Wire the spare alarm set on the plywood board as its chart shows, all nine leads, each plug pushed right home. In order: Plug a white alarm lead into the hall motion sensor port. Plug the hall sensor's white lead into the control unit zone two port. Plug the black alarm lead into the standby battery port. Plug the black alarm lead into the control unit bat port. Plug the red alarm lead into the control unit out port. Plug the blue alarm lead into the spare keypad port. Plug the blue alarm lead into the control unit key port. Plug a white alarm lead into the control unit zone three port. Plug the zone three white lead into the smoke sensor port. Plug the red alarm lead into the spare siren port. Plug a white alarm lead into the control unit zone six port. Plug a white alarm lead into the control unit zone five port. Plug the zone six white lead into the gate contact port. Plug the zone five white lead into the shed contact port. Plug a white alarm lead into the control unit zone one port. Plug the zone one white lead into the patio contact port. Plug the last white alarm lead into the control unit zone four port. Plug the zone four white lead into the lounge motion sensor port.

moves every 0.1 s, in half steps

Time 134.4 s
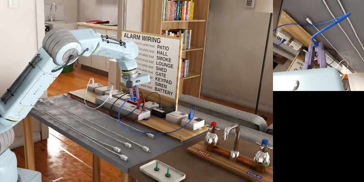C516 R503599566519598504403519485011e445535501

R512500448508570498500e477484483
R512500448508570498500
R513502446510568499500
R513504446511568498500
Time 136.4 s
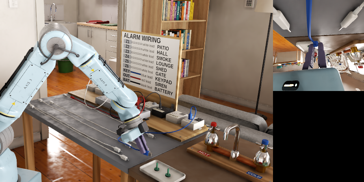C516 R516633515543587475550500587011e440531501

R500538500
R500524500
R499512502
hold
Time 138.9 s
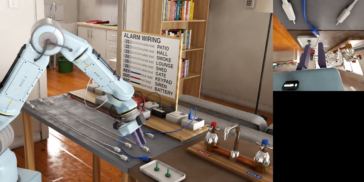C516 R513625516545587480540501592022e434528499

R496504495500466500500e489496472
R497502498500480500500
R498500499
hold
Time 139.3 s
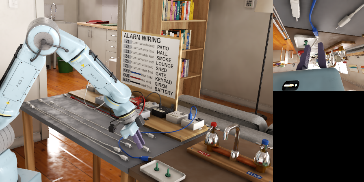C516 R513625515548587487525500597022e432527496

R501500498500500500500
hold
R500502500500500500495
R506512499500498500500
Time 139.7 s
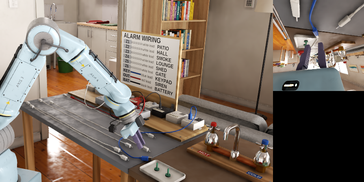C516 R513625515548587487525500597022e432527495

R510526499500494500500
R513536499500494500500
R510540499500496500500
R506538499500496500500
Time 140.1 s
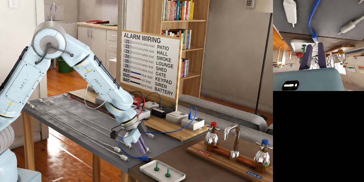C516 R515632515548587489521500598017e438530496

R501530498
R498520499
R501512498
R500504500
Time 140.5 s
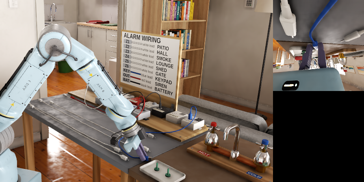C516 R515637515548587490520500598017e440532498

R500502500
hold
hold
R500500500500500500483
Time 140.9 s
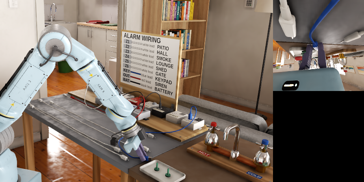C516 R515638515548587490520500598017e441532498

hold
hold
hold
hold
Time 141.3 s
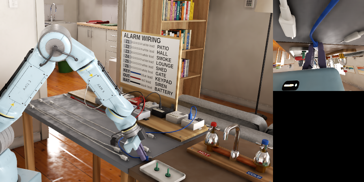C516 R515638515548587490520500598011e441532498

hold
R499478502500494500500
R498456506499488502500
R492448521496476507500e475486461
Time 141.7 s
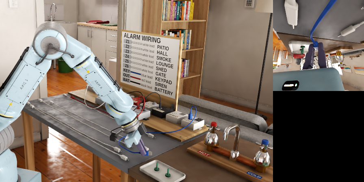C516 R515632516548587492513501599011e438530496

R488454537492462512500
R483454549492454516500
R480460561491448518500
R480464565491442518500
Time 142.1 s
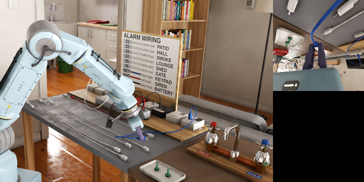C516 R511622527538592502477507597011e435529488

R477464573492436516500e515512472
R474462578494432517500
R474466578493430515500
R475468581494430510500
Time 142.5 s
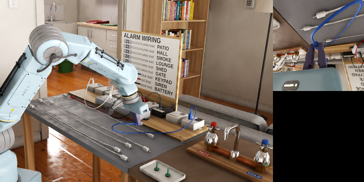C516 R506614544524596513432507573011e439532484

R475472581493430507500
R476476579491428506500e539526513
R476480579491428504500e540528523
R477482578491432504500e536526537
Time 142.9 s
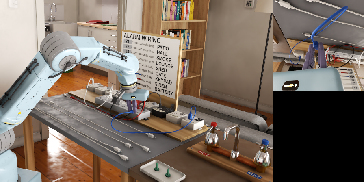C516 R500609561512598516404507527011e447537488

R476486579487430501500e533524549
R477490578487430499500e530522557
R478494576485432498500e526522564
R479494574485432498500e521522568
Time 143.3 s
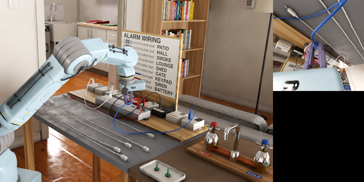C516 R495606578505599510404508474011e453542500

R479496574484430495500e515520569
R479496570488432490500e506516565
R479498567489432488500e500512559
R481500564489432484500e496508554
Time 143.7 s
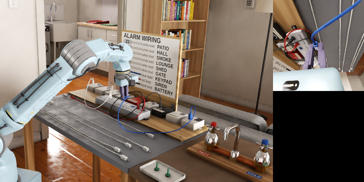C516 R491606594509600503430509429011e455546515

R482500558490434479500e492504547
R484500551490436475500e486500536
R485500550490438470500e482494531
R487502546489440465500e482490524
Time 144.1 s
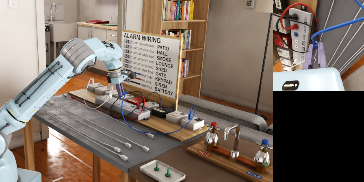C516 R487606605528596504474512404011e453546524

R489504543490440463500
R494504539491440461500
R500506538494442461500
R509508539500444460500
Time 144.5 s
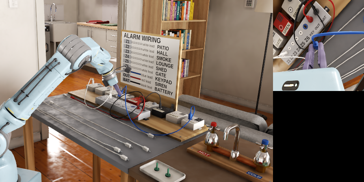C516 R487607614550585517521507402011e449544527

R518510535506446457500e511504483
R524512529512446455500e525514471
R528514527518450457500e529516469
R526512526519456460500e522514476
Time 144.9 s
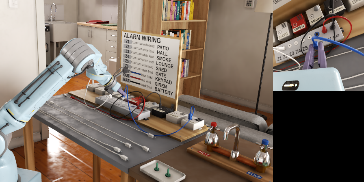C516 R492610621563563546558502419011e453546523

R520510520518464469500
R514508511516474479500
R508504505509488489500
hold
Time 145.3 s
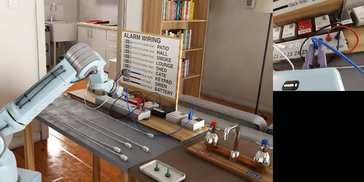C516 R494611623562549561570499429011e457549519

hold
hold
hold
R509522515
R517540532
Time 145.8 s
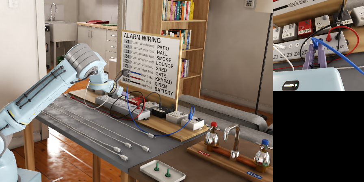C516 R495613624562549561570499429011e458551520

R518546528
R516536512
R522520507
R530508509
